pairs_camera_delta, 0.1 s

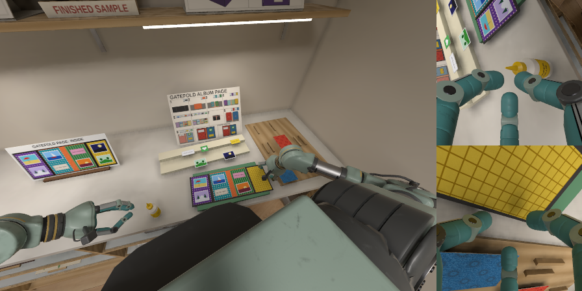R 254 123 754, -8 33 94, -20 -93 31, 39, tips 0 -28 147, 24 14 147, -24 14 146. L -302 216 484, 60 11 79, 24 92 -31, 14, tips 0 15 147, 13 -7 147, -14 -7 147. Base. Head -29 49. Camera 685, 0 -66 -75

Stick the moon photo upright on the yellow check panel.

R: position x=+1 y=-14 z=-16 grip=-1 thumb thumb_x=+0 thumb_y=+0 thumb_z=-1 index index_x=+0 index_y=+0 index_z=+0 middle middle_x=+0 middle_y=+0 middle_z=+0 | L: position x=+0 y=+0 z=+0 index index_x=+0 index_y=+0 index_z=+0 middle middle_x=+0 middle_y=+1 middle_z=+0
